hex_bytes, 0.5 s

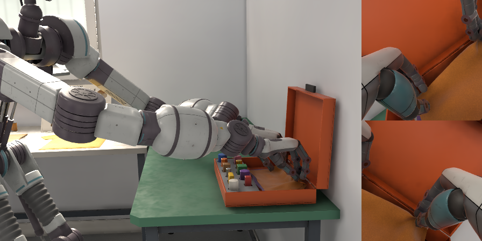R 347 395 1166, 49 87 10, 85 -50 16, 0, tips 21 50 155, 31 65 156, 5 65 155. L 325 420 1351, 31 95 -5, -94 31 15, 16, tips 21 -40 154, 30 -76 155, 6 -76 154. Camera 461, -1 18 98, 100 4 0

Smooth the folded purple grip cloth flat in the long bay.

80C77A7BC8E9802803FFF80080080080080080080080080081A8638027217EE802DCB800800800800800800800800800
